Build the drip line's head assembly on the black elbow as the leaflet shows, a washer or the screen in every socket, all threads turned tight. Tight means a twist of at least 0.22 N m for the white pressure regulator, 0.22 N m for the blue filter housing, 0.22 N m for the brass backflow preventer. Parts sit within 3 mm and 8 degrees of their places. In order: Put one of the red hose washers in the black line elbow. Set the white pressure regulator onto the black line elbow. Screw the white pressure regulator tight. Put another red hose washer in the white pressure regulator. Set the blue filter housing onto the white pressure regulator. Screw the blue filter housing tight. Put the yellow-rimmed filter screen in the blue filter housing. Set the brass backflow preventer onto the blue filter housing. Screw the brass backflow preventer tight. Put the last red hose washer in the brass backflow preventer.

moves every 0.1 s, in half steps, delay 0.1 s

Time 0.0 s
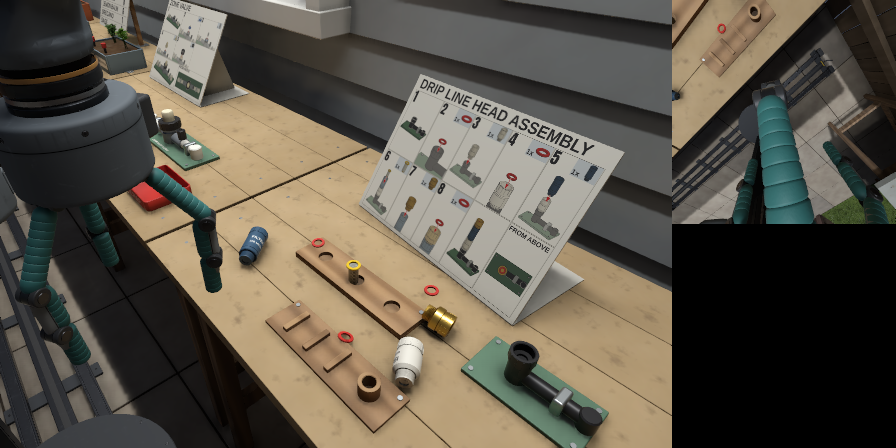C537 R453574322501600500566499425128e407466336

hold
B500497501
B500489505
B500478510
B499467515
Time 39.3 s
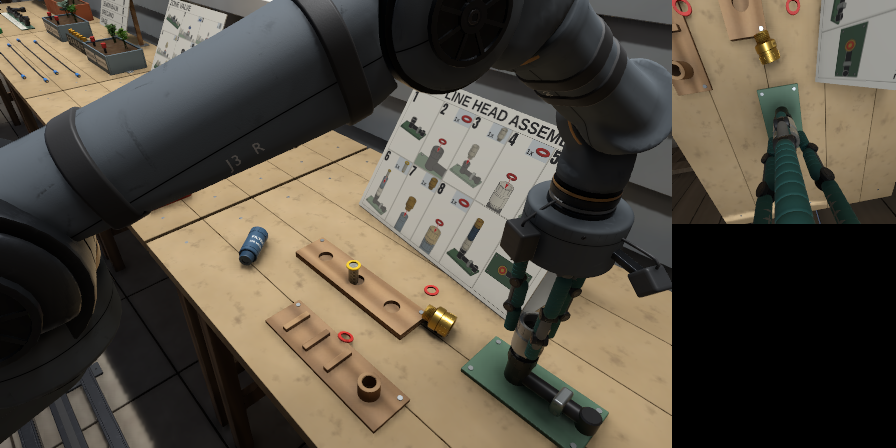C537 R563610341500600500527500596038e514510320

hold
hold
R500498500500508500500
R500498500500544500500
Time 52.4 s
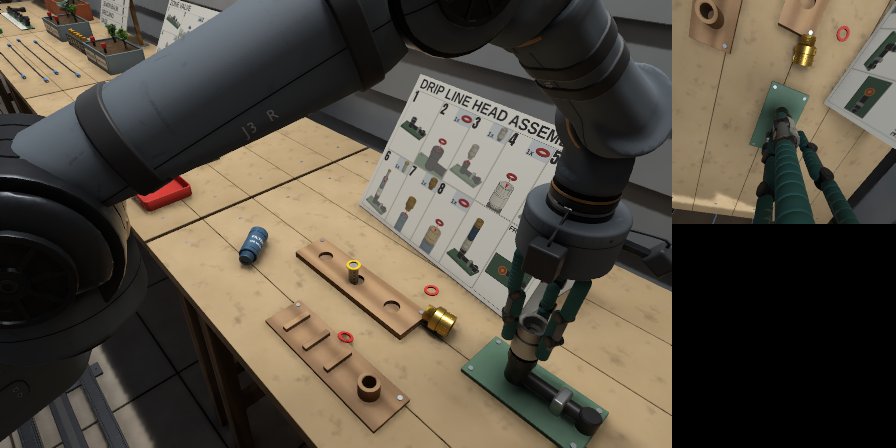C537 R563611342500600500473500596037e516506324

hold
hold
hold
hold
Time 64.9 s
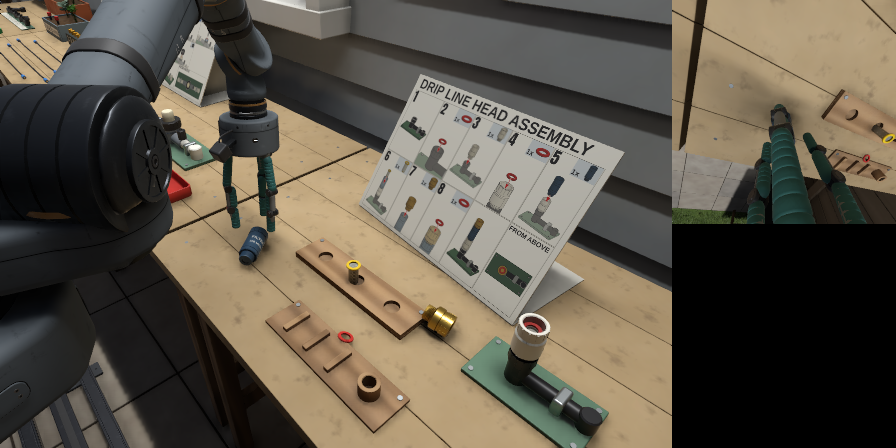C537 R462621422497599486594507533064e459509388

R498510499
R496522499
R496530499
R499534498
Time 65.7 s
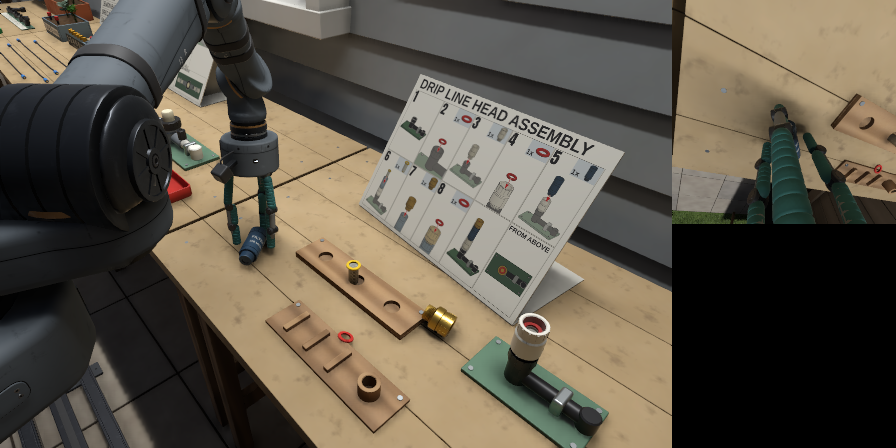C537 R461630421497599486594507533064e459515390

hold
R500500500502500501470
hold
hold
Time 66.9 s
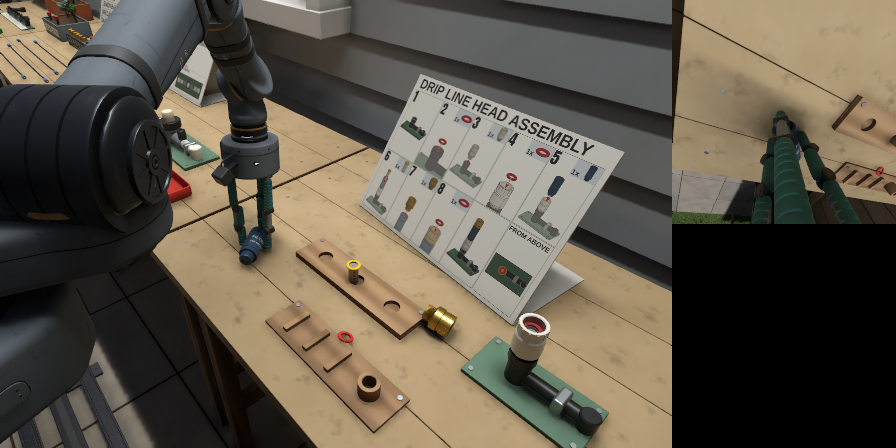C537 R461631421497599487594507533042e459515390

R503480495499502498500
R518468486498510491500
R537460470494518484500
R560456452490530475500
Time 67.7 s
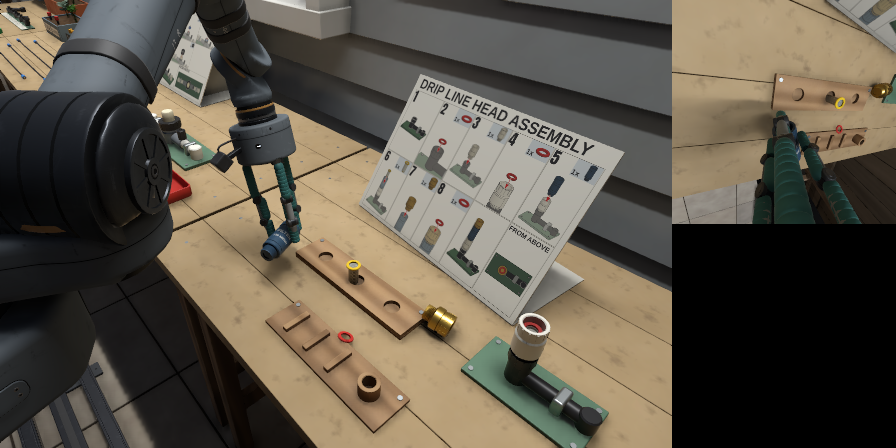C537 R480616405522595477598478501042e460505382

R597460424499544450500
R597460424501542449500
R597458422506542446500
R597458422509540444500
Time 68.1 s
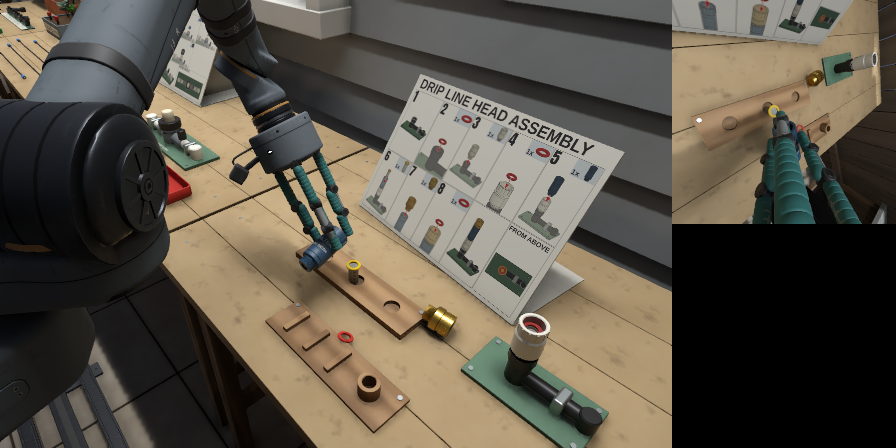C537 R501608389545583468579446470042e463502375

R597458422511538445500
R597458424513534443500
R595458424515532442500e521524466
R595458424517528443500
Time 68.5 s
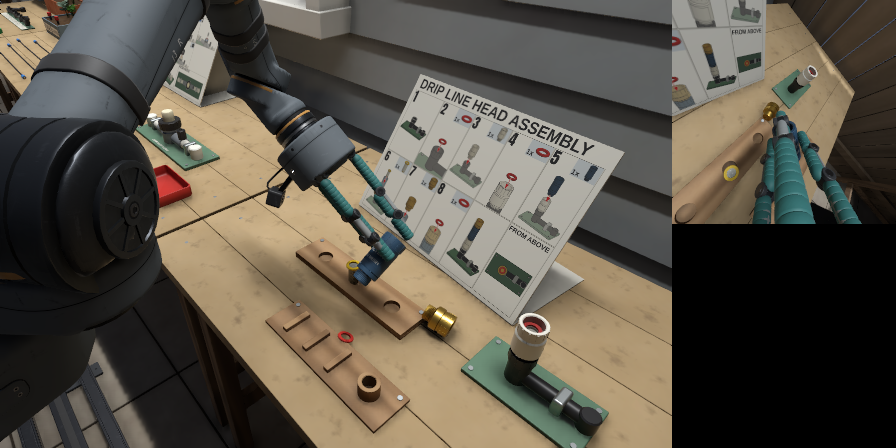C537 R522599373565565460541426447042e467503369

R595458424520526441500
R594458426522522442500
R594460428524518440500
R592464425524516440500
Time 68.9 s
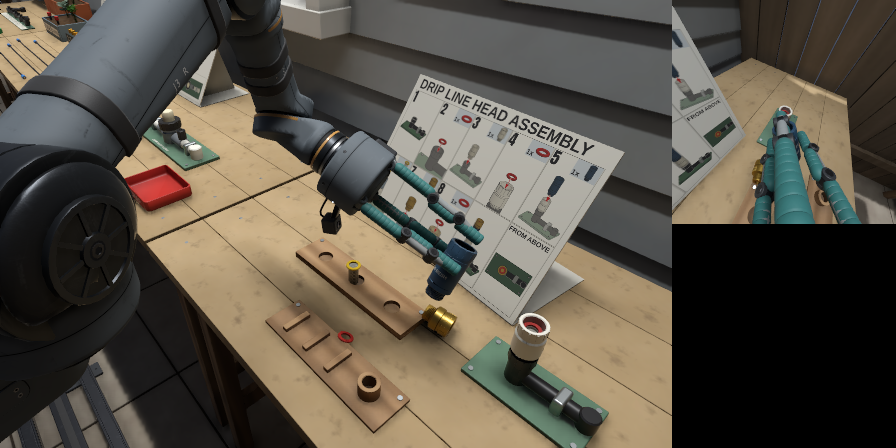C537 R542590357579542455499428431042e473508362

R585470430523512444500
R569484442521508454500
R551498458515504467500
R530506475508502479500
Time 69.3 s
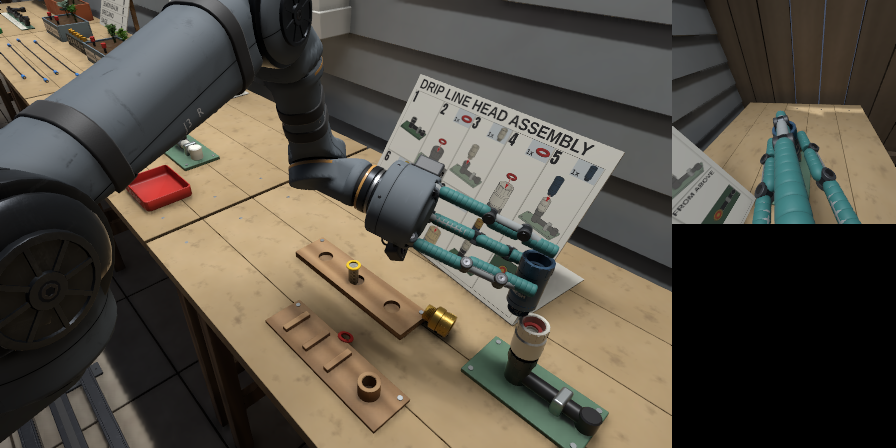C537 R559585344586519453469447421042e482517355

R513508489503500490500
R505506497501500496500
hold
hold
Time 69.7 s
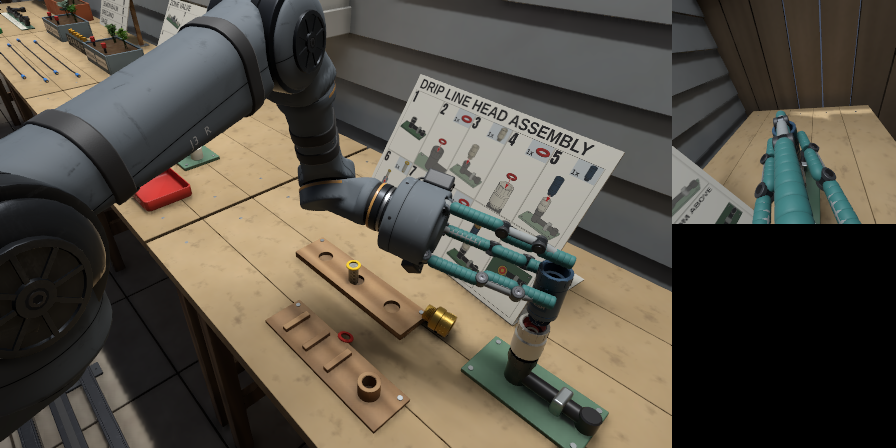C537 R562586342587514453465451420042e485523354

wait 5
R499502502
R499506504
R499510504498500501500
R501512502
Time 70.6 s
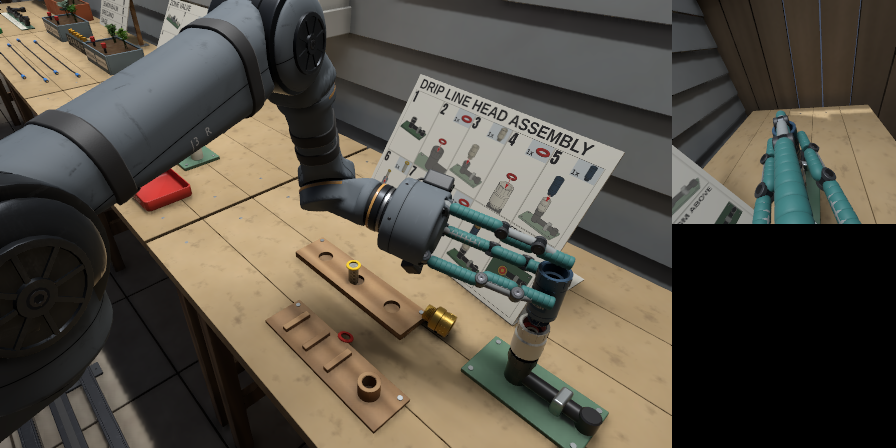C537 R562587342587514453465451420042e485523354

R501512502
R499512502
R498510501
R500506500
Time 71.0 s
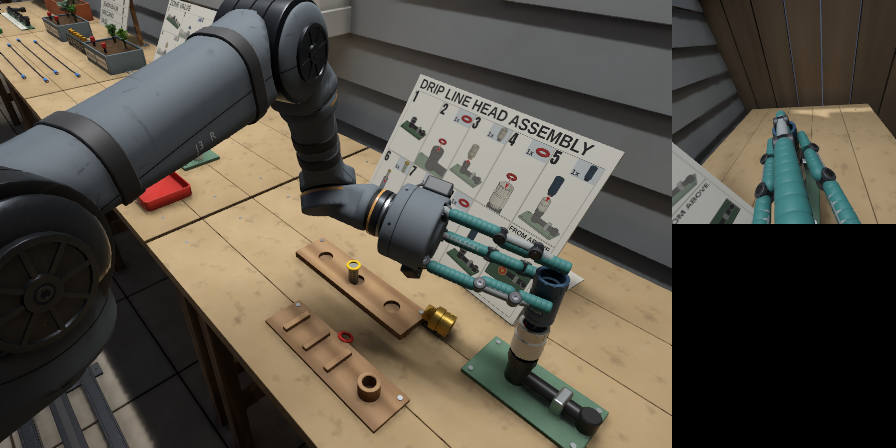C537 R562589342587514453465450421042e486526355

R502504501
hold
hold
R502504501500500500518
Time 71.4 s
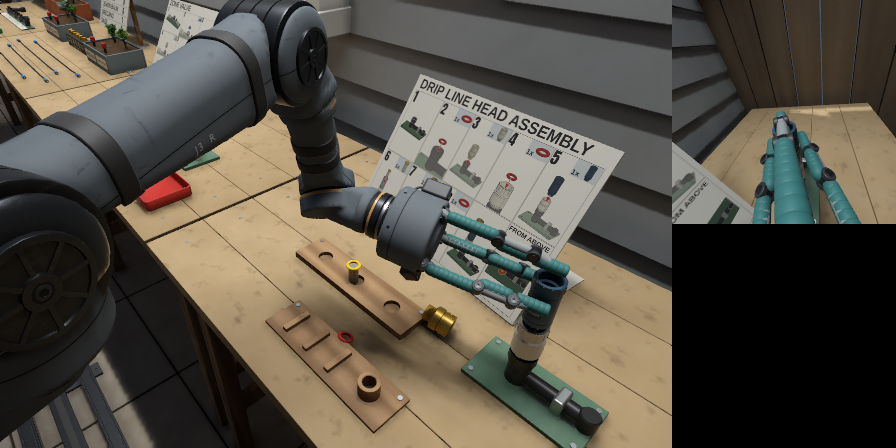C537 R562590342587514453465450421042e486527356

hold
hold
hold
hold
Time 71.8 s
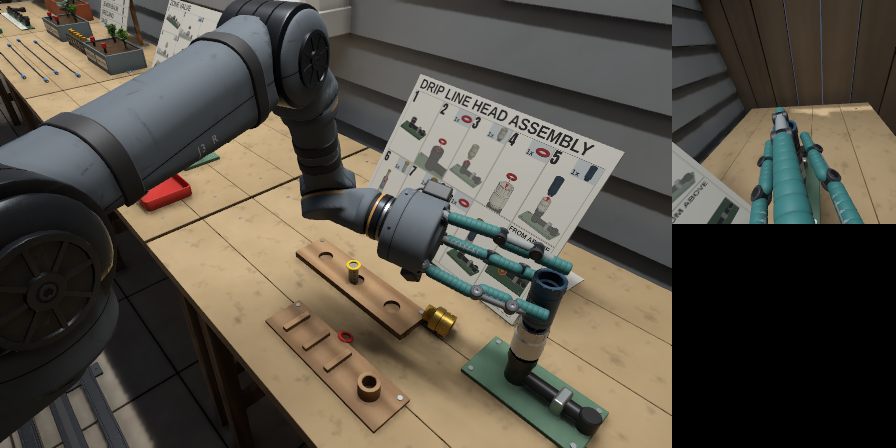C537 R562591342587514453465450421058e486527356

hold
R500500500502500507500
R500500500508500517500
R501500498516500527500
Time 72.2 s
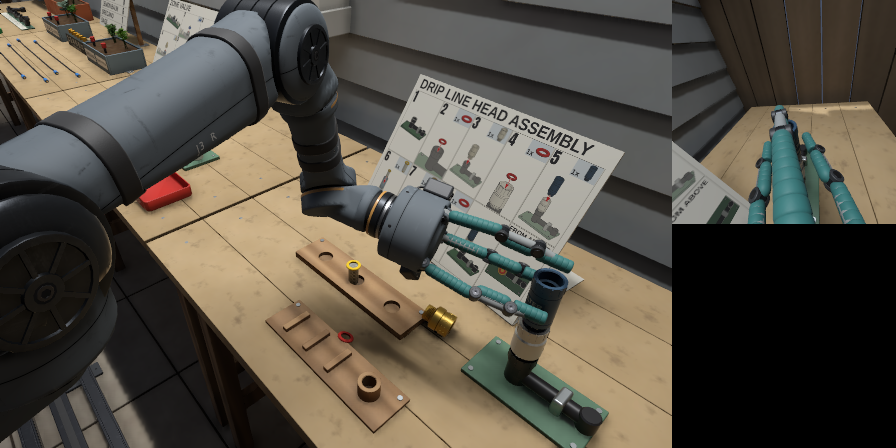C537 R562591343586518453467450420060e486526355

R501500496523500539500
R501502496525500546500
R501502496526502548500
R502502499528502551500
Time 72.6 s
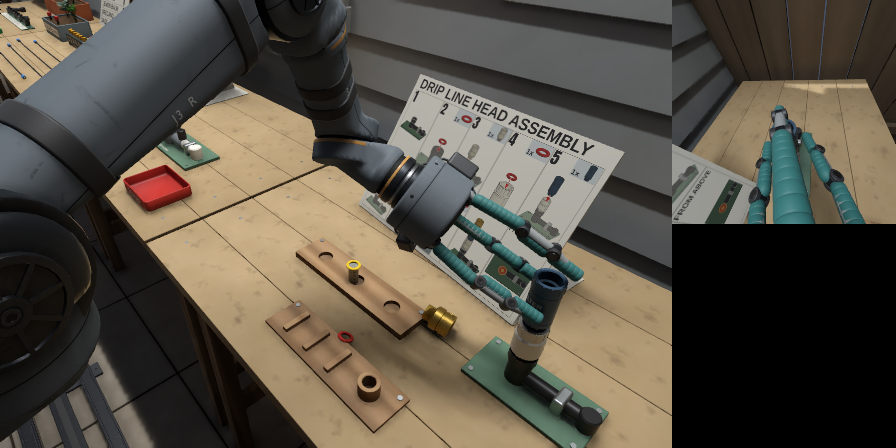C537 R562591342577548458481455413060e486509346

R502500501528500551500
R500500500526500548500
R501500498526500548500
R502500501528500549500e538468450
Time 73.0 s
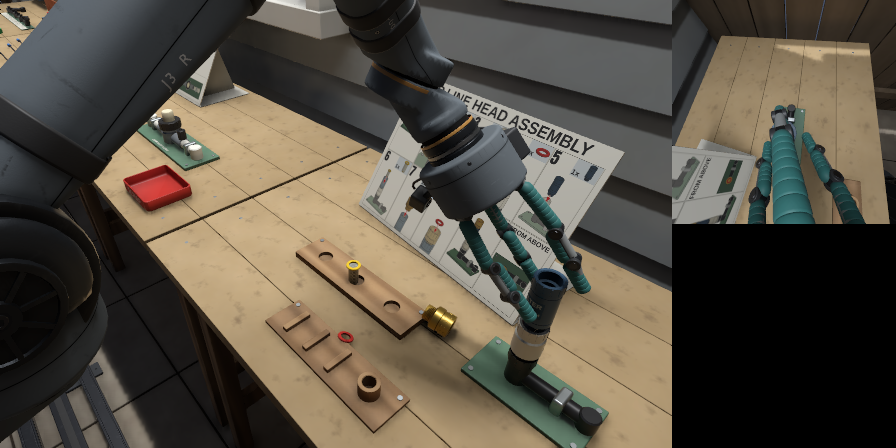C537 R562591342553579470494468405060e491494334

R504498501528502549500
R502498499528502549500
R502500501528500549500
R501500502526498544500
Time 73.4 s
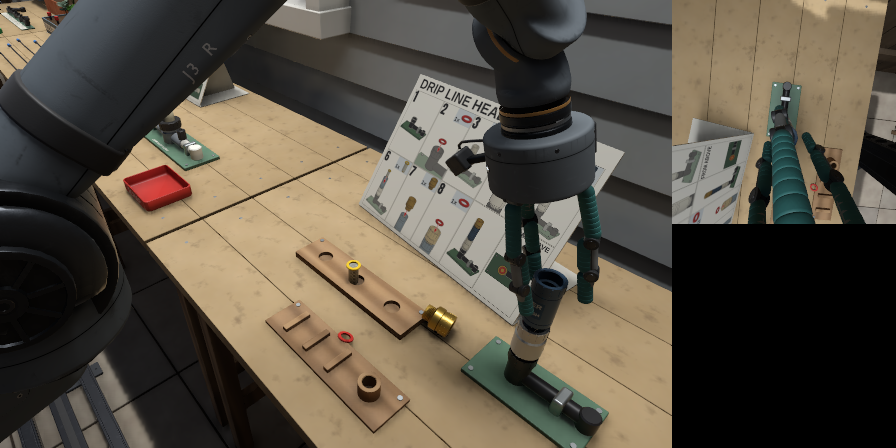C537 R563590341522597488501487401060e501490325

R499500502520498534500
R498502501513500522500
R498502501
R498500501501500502500
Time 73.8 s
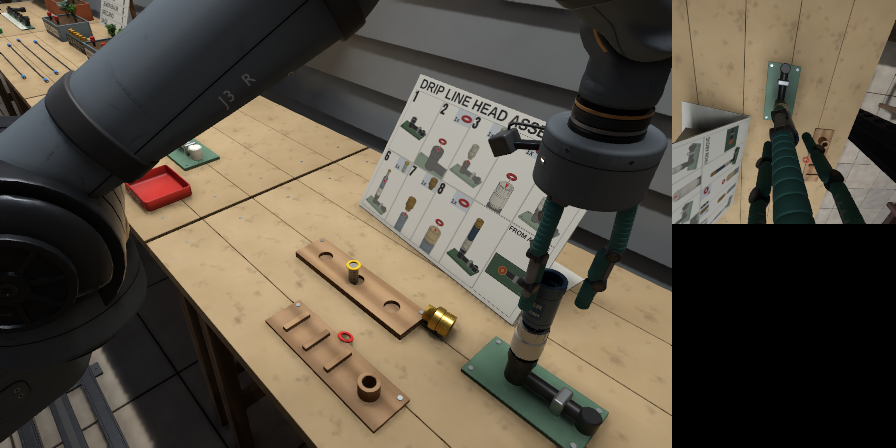C537 R563590341500600500503500400060e511496322

R500500500
hold
hold
hold
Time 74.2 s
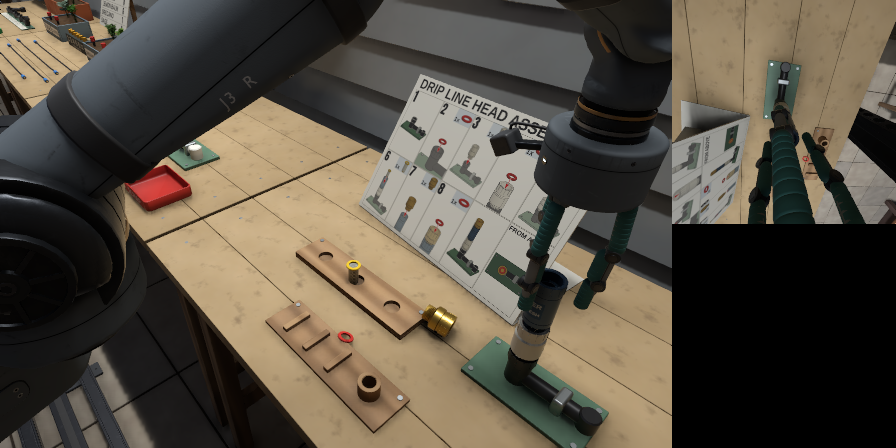C537 R563590341500600500503500400060e511497322

hold
hold
R500500500500500500488
R498500499500500500470
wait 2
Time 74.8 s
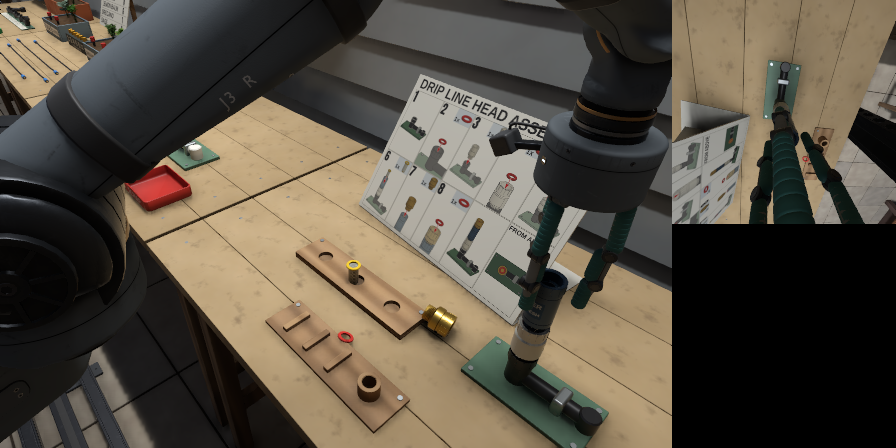C537 R563590341500600500503500400052e511496322

hold
hold
hold
R500500500500508500500
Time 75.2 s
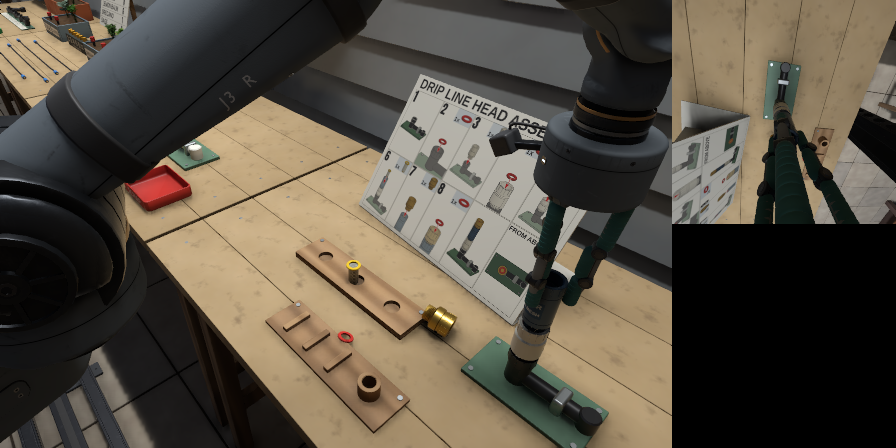C537 R563590341500600500503500400035e511496322

R500500500500546500500
R500500500500586500500
R499500502500606500500
R499500502500608500500e500502500
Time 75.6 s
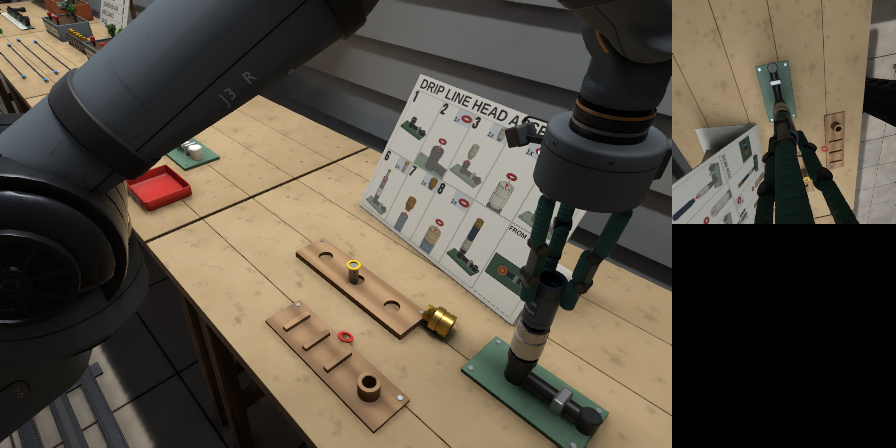C537 R563590341500600500462500408034e511496322

R499500502500610500500
R500500500500612500500
R499500502500610500500
R499500502500610500500
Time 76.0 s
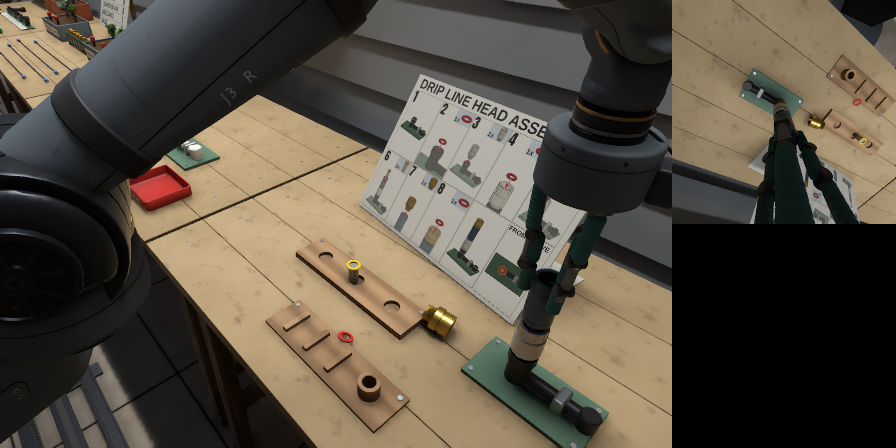C537 R563590341500600500406500466034e511496322

R500500500500610500500
R500500500499610502500
R500500500499610502500e502502501
R500500500500610500500
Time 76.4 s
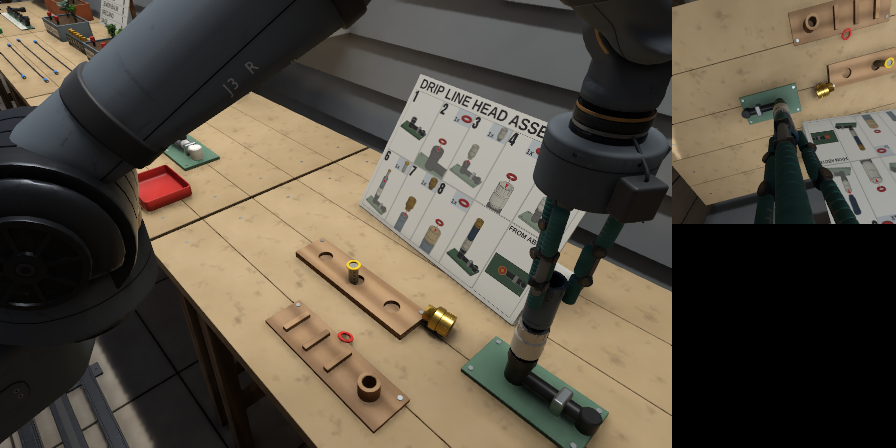C537 R563590341500600500411500545034e511495323

R500500500500608500500
R500500500498602501500
R500500500498566499500
R500500500500524500500
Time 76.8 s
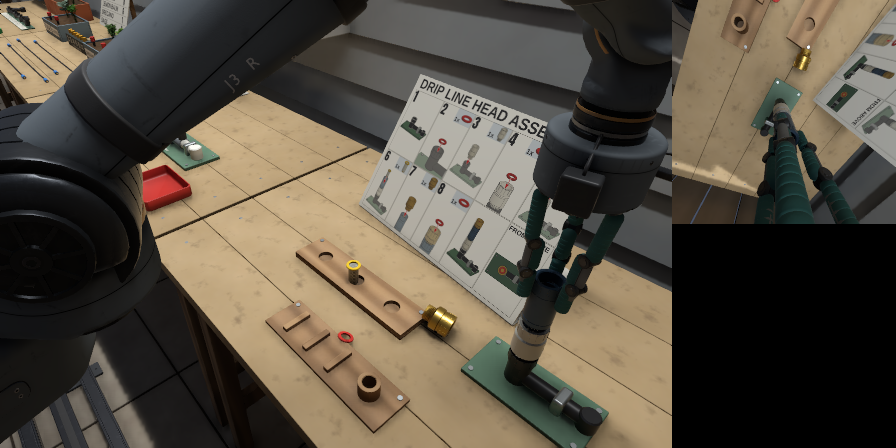C537 R563590341500600500466500594034e511494324

hold
hold
R500500500500500500510
hold
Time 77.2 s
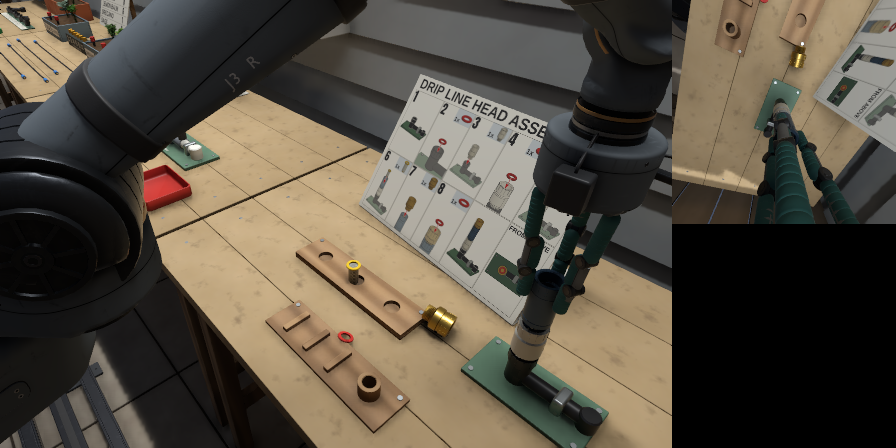C537 R563590341500600500470500595034e511494324

hold
hold
hold
hold
R500500500500474500500
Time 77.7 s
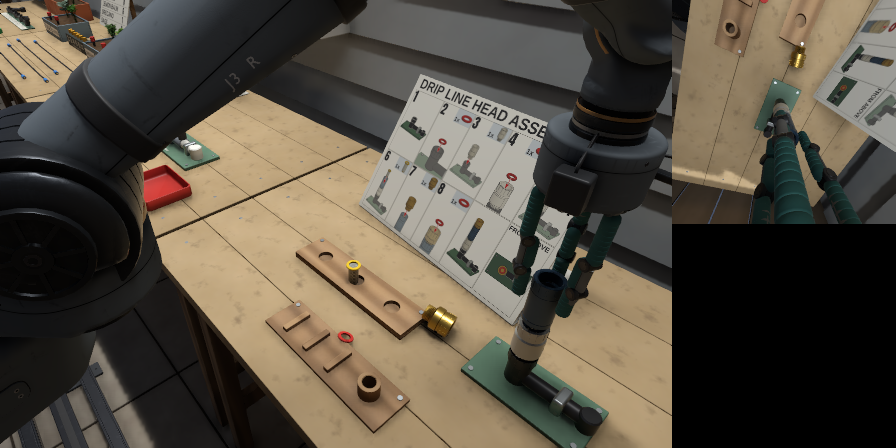C537 R563590341500600500470500596044e511494324

R500500500500430500500
R500500500500400500500
R500500500500388500500e500506492
R500500500500388500500
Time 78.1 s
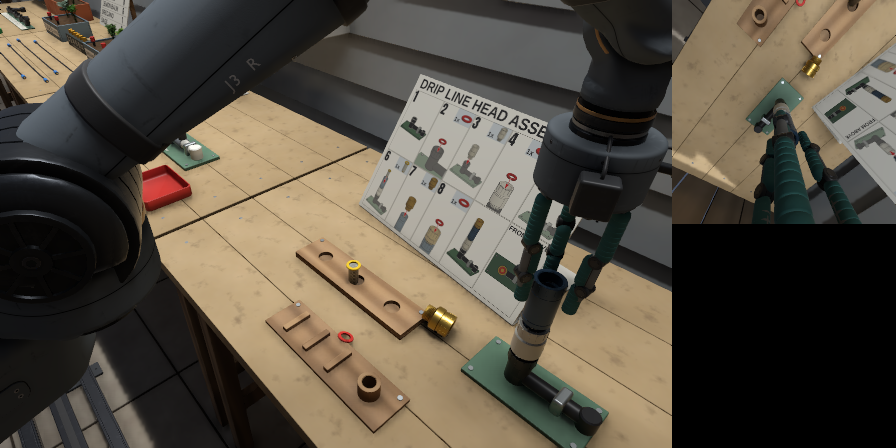C537 R563591341500600500433500574045e511494324

R501500498502388501500
R499500502502388501500
R499500502502388501500
R500500500502390501500
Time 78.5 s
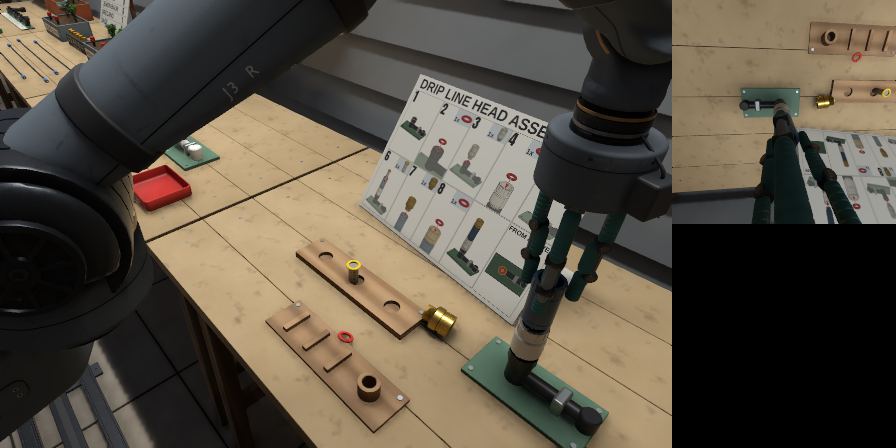C537 R563591341500600500400500499045e511495323

R501500498502390501500
R500500500500388500500e497506495
R500500500501388498500
R500500500502388501500
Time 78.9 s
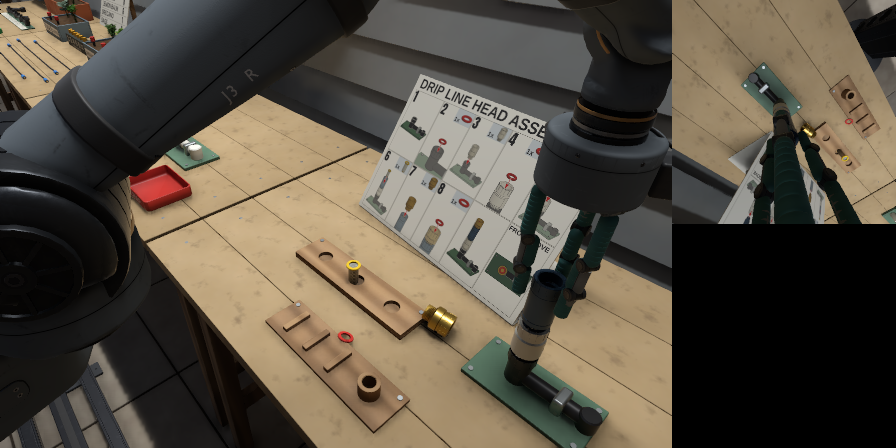C537 R563590341500600500433500426045e511496322

R500500500502390501500
R500500500500388500500
R500500500500388500500
R500500500500388500500
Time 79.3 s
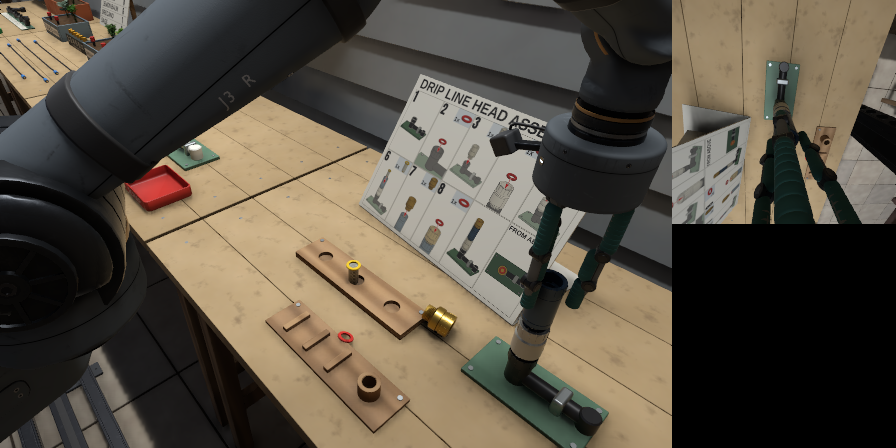C537 R563591341500600500510500400045e511496322

R500500500502388501500
R500500500502390501500e500508492
R500500500500390500500
R500500500500388500500
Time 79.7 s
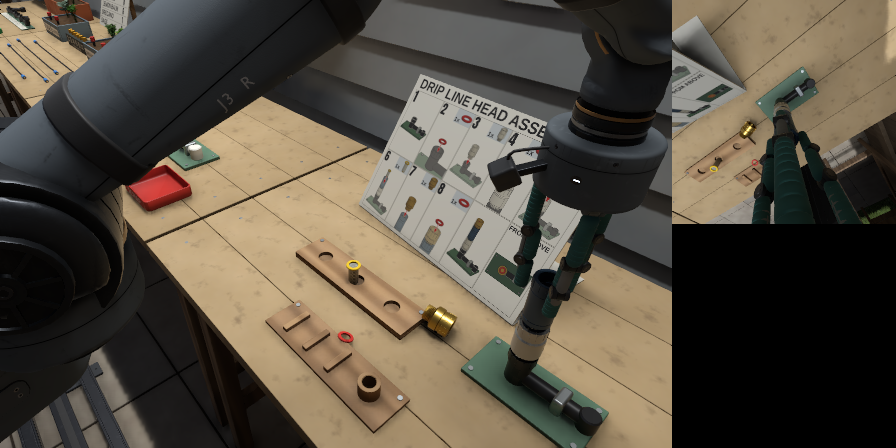C537 R563590342500600501580500440045e511497321

R499500502500388500500
R500500500500388500500
R498500499500388500500
R500500500500390500500
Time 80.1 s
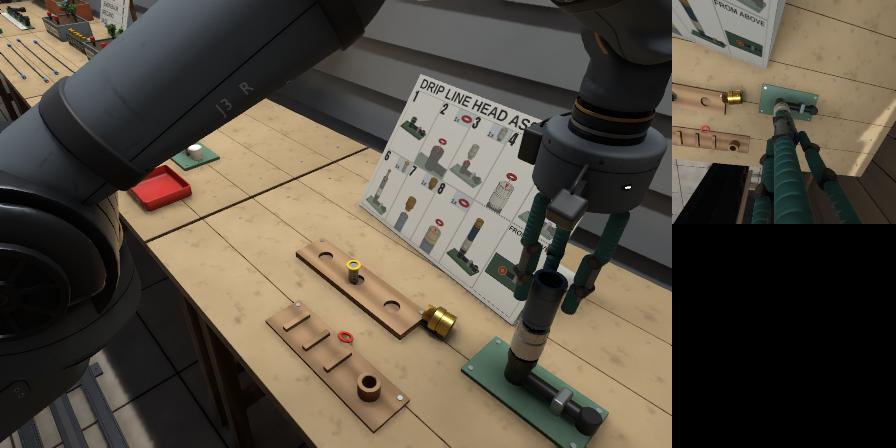C537 R563590342500600500598500520045e511497321

R500500500500388500500
R500500500500412500500e501508496
R500500500500458500500
R501500498500490500500
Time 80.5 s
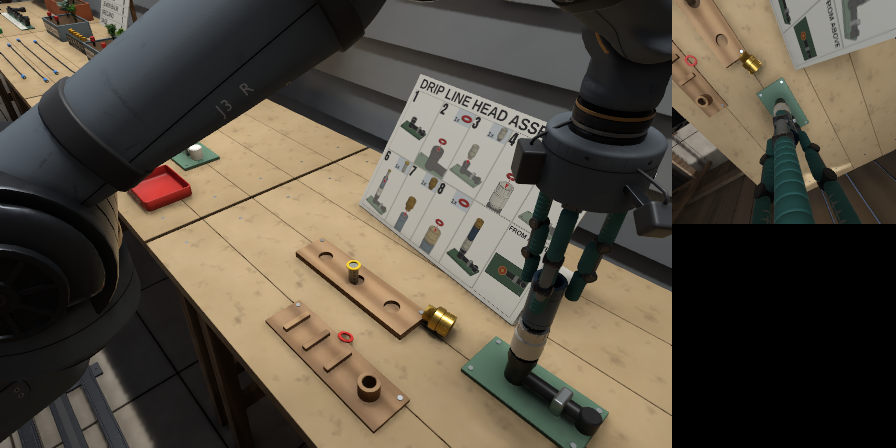C537 R563590342500600500557500582045e511498320

hold
R500502500500500500486
R500500500
hold
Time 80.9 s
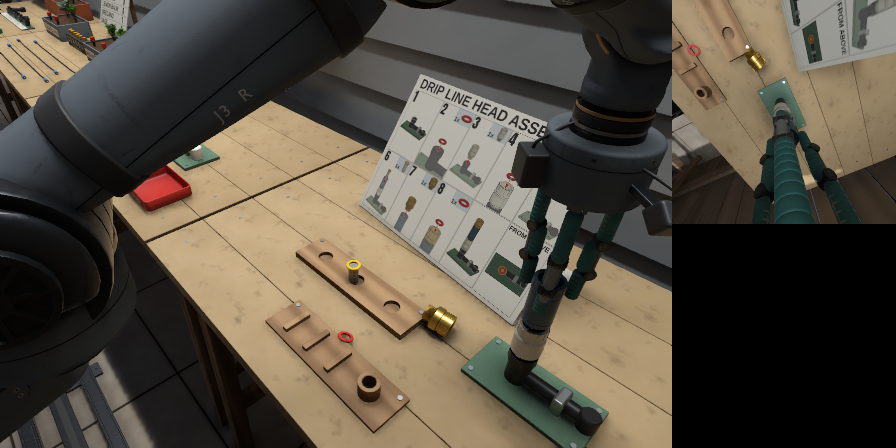C537 R563591341500600500553500585044e511498320

hold
hold
hold
R500500500500524500494
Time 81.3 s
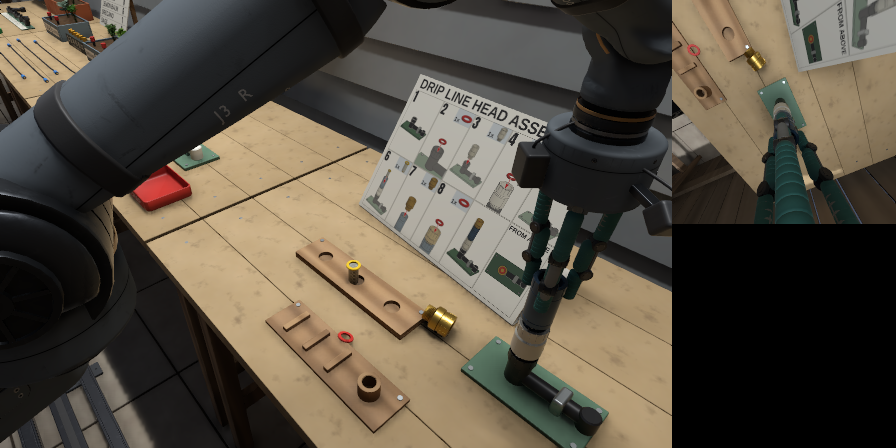C537 R563590341500600500553500585036e511498320

R500500500500566500500
R500500500500594500500
R500500500500602500500
R500500500498606499500
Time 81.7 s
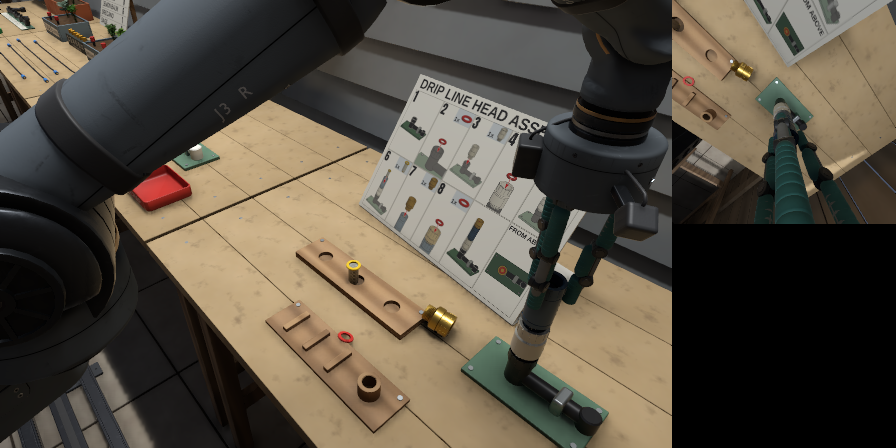C537 R563590341500600500583500556035e511498320

R500500500498606501500
R500500500499606502500
R498500499500604500500e501502498
R498500499498604499500
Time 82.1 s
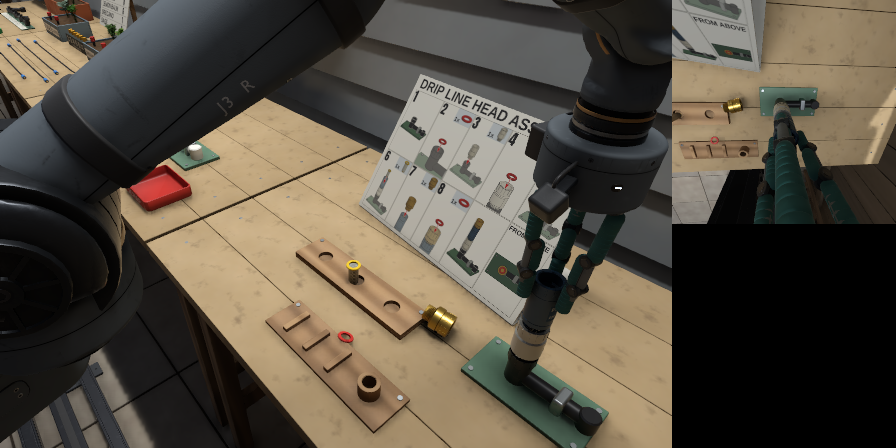C537 R563591341500600500598500481035e511497321

R498500499499606502500
R500500500499604502500
R498500499499606502500
R498500499499604502500
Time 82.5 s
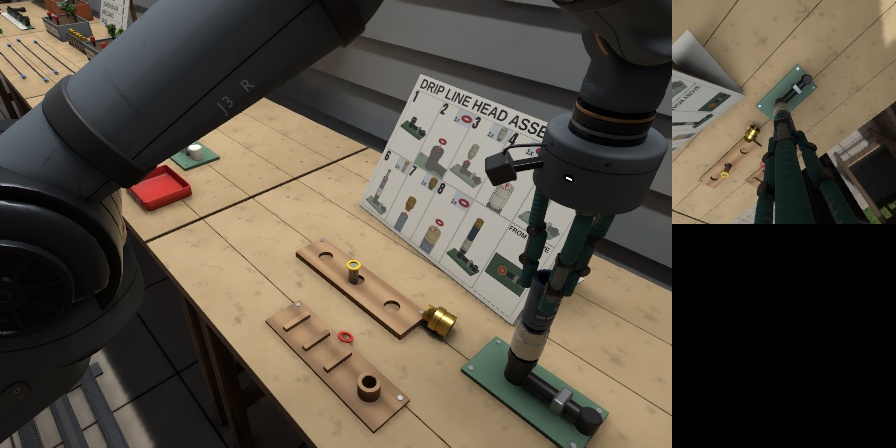C537 R563591341500600500557500417035e511497321

R498500499499604502500e502504499
R498500499499606502500
R498500499499606502500
R498500499499606502500
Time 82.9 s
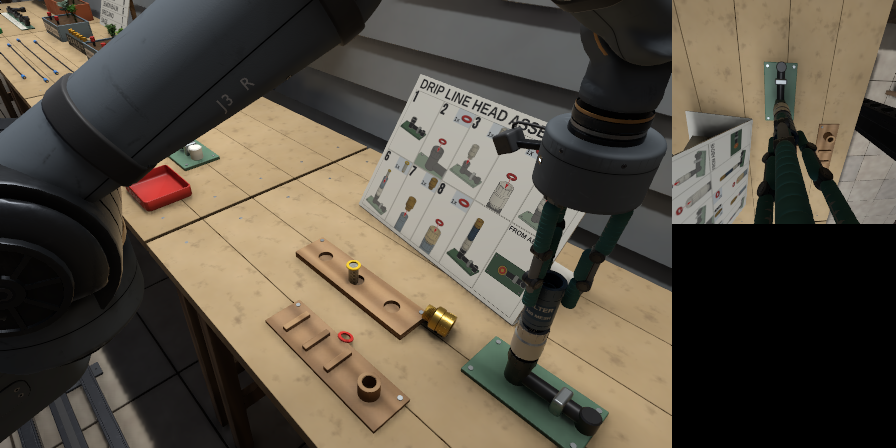C537 R563591341501600500482501402035e511496321

R498500499499606502500
R498500499499606502500
R498500499499604502500
R498500499499604502500
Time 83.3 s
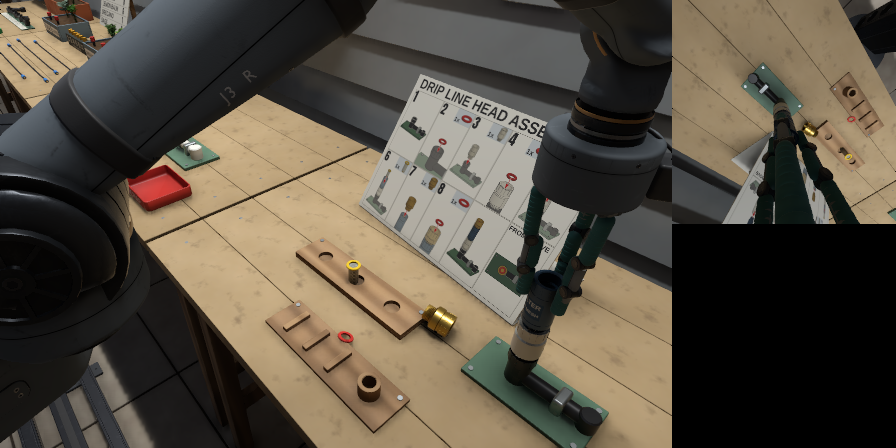C537 R563591341501600500417501444035e511495322

R498500499499604502500e502502501
R498500499499604502500
R498500499499606502500
R500500500499606502500
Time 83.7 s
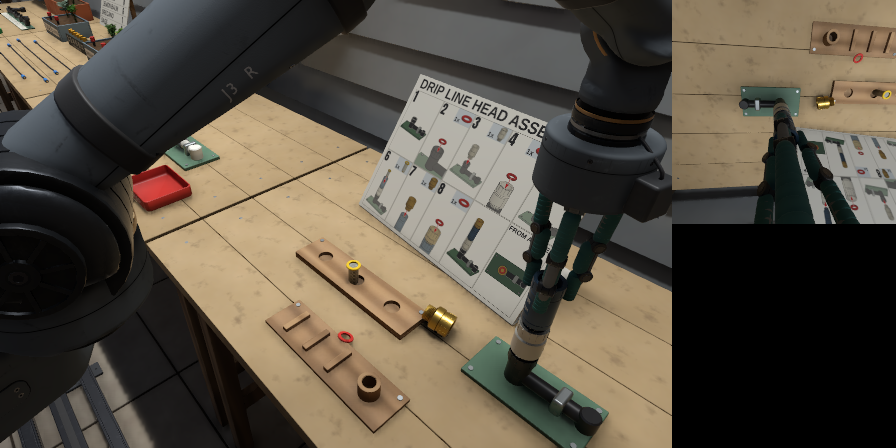C537 R563591341500600500402500517035e511495323

R498500499499604502500
R498500499500606500500e500500500
R500500500499606502500
R500500500499582502500
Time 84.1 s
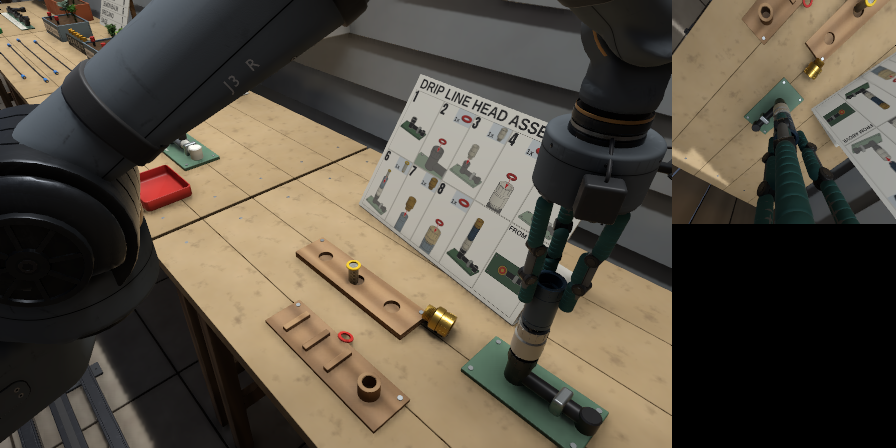C537 R563591341500600500443500582035e511494323

R498500499498540499500
hold
hold
hold
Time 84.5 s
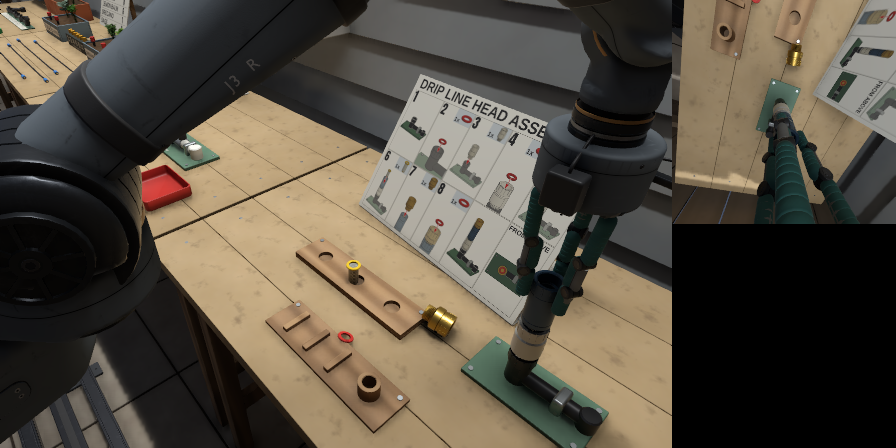C537 R563591341500600500477500597035e511494324

R500500500500500500510
R500500500500500500509
hold
R500500500
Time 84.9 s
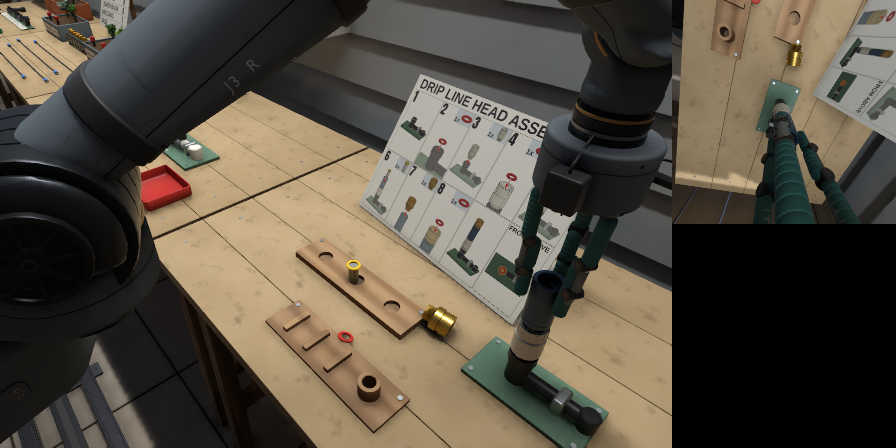C537 R563591341500600500477500597043e511494324

hold
hold
R500500500500476500500
R500500500500434500500
R500500500500404500500
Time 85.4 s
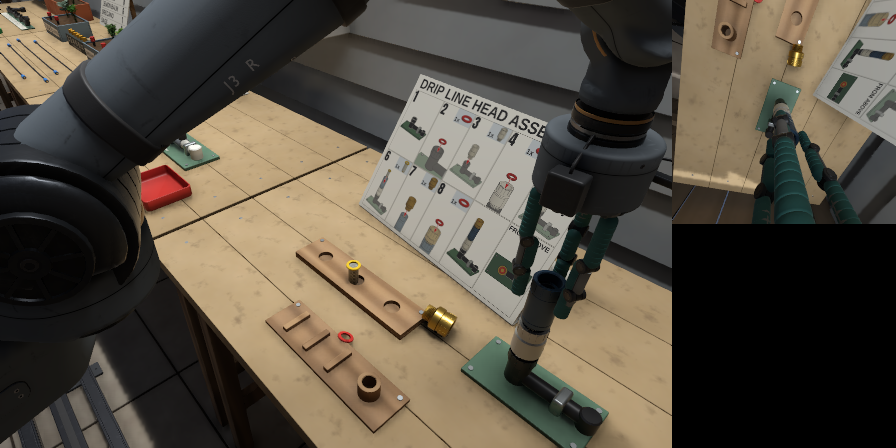C537 R563591341500600500471500596044e511494324

R500500500500396500500
R500500500500396500500
R500500500500394500500
R500500500502394501500
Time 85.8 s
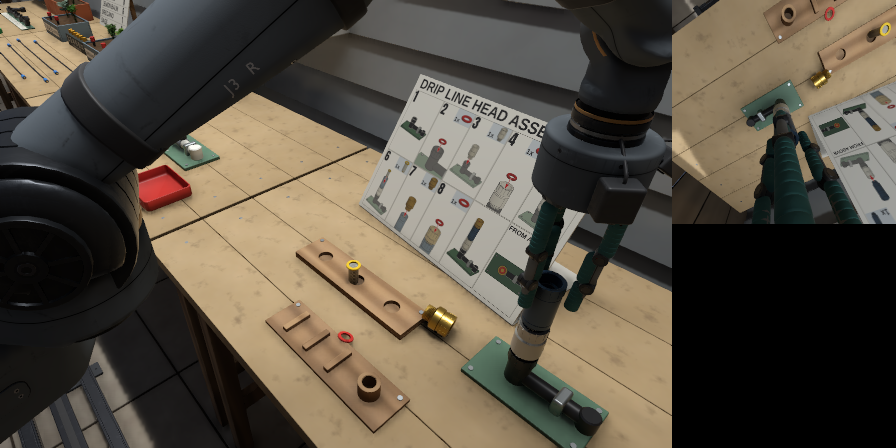C537 R563591341500600500414500551044e511495324

R500500500502394501500e501508490
R501500498502396501500
R500500500500396500500
R499500502500396500500
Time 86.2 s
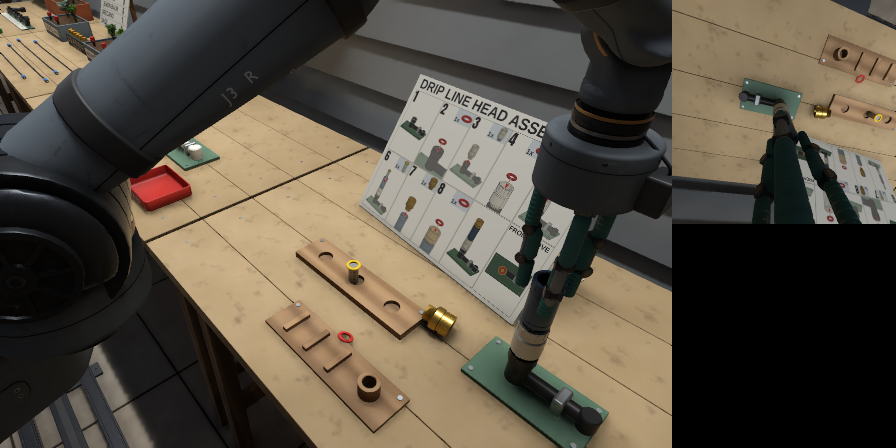C537 R563591341500600500403500475044e511496322

R499500502502394501500
R501500498502394501500
R501500498502394501500
R500500500500394500500
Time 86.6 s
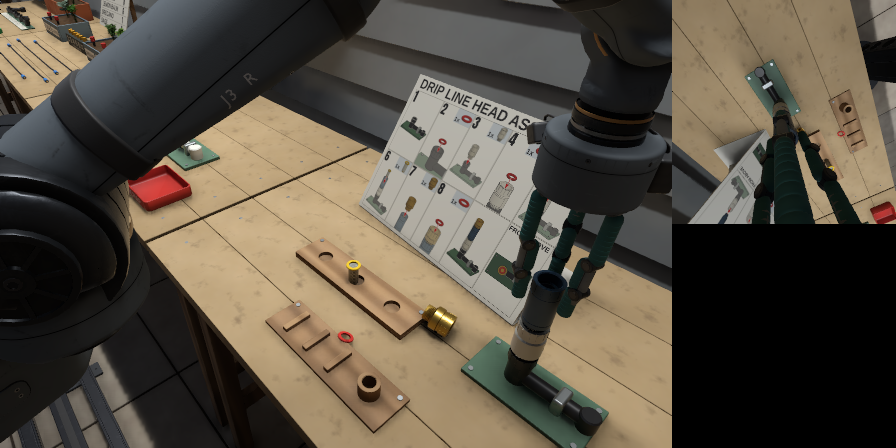C537 R563591341500600500449500414044e511496322

R499500502500396500500
R499500502500396500500e499506496
R500500500502394501500
R501500498502396501500
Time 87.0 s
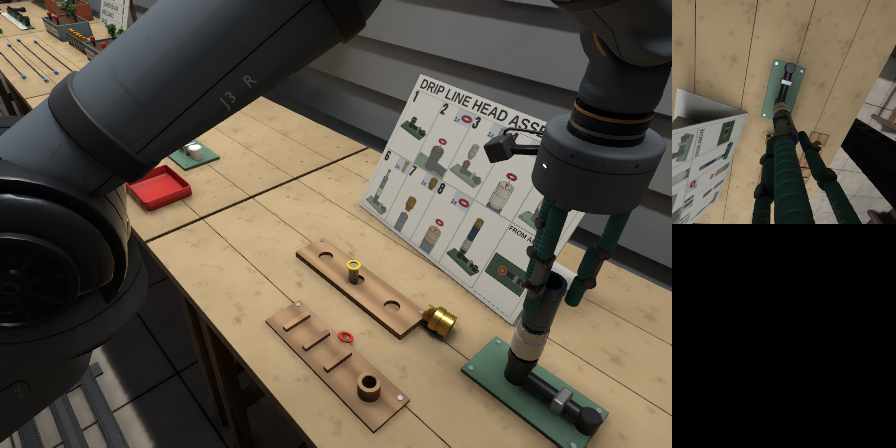C537 R562591342500600500526500403044e511497322

R501500498500396500500
R500500500500396500500
R500500500500394500500
R500500500500394500500
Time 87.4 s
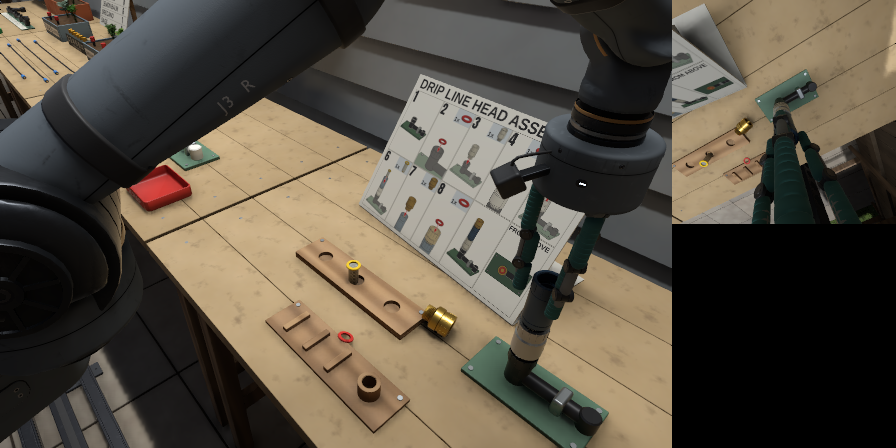C537 R562591341500600500586500449044e511497321

R500500500500394500500
R500500500502396501500e500508492
R500500500502396501500
R501500498500396500500
